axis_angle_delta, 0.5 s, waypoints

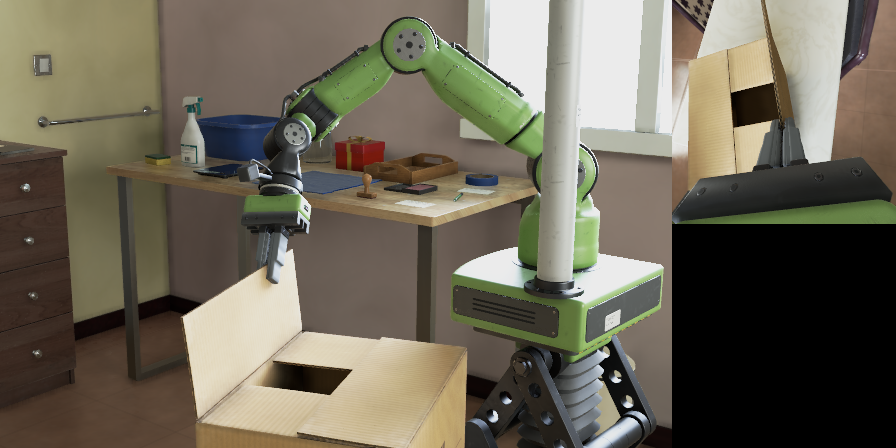R 271 435 352, -28 48 -83, 92 38 -9, 7. Camera -741 1397 742, 66 -72 -22, -74 -67 0

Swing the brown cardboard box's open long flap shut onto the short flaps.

position: -4.1 -1.5 -0.4; rotation: 0.37 -0.93 0.02 20.7; gripper: 0.0
